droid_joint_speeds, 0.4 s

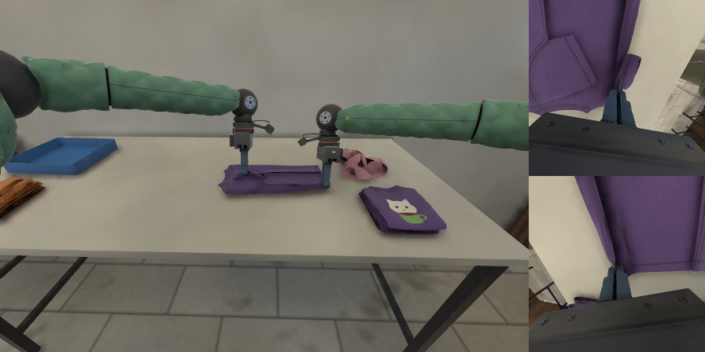R joints 106 45 -109 98 -64 93 -37, 747 -237 42, -34 2 -94, 94 -5 -34, 3. L joints 112 25 -113 91 126 -88 -35, 761 36 86, -34 2 -94, -94 5 34, 4. Torso joints 462. Base. Camera 153 -5 443, 85 -3 -53, -4 -100 0

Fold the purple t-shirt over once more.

[-0.05, -0.09, 0.00, -0.19, 0.17, 0.19, -0.08, 1.00, -0.15, -0.17, 0.03, -0.48, 0.14, -0.30, -0.23, 0.99, -0.002, 0.000, 0.000, 0.000]
